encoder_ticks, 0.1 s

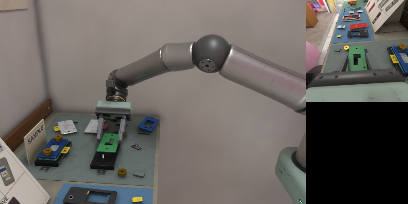R joints 4 64 -33 64 75 99 45, 670 -45 931, 0 82 -57, 100 0 0, 55. Torso joints 514. Base. Camera 523 627 1337, 2 -92 -38, -100 -4 4
2089,2775,1673,2771,2903,3177,2559,55,514,0,0,2048

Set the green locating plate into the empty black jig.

2092,2792,1681,2744,2911,3168,2573,47,514,0,0,2048
